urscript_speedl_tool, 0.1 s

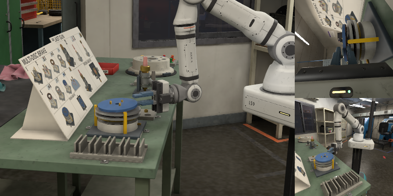R -31 446 1667, -88 2 -47, 2 100 1, 16. Base. Camera 545, 0 25 97, 100 -2 0

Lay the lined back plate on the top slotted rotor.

speedl(in_tool([-0.001, -0.005, -0.054, 0.00, 0.00, 0.00]), a=5)
rq_move(218)
set_base([0.000, 0.000, 0.00])
